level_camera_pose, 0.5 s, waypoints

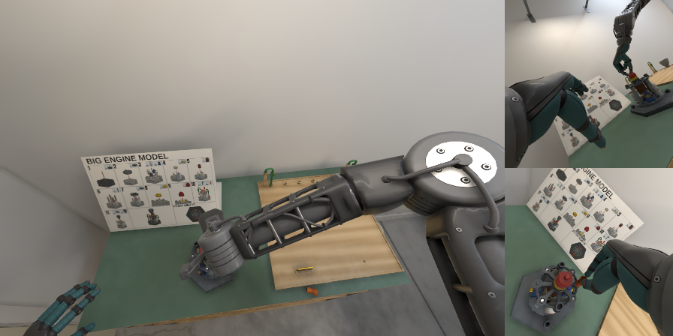R -112 557 190, 1 100 0, -46 0 89, 0, tips 16 36 123, 16 57 124, 6 43 74, -10 40 66. L -390 571 16, 34 64 68, -27 76 -58, 96, tips 15 12 123, 21 -106 124, 4 -106 125, -13 -107 122. Base. Camera 721, 0 78 62, 100 0 0
R472639298501600500454500589000t500500500i500500500m500500500r500500500 L403643254534564568473576442096t500500500i500500500m500500500r500500500 B500500500

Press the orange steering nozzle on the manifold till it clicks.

Rt500509498i501491497m500500498r500500499
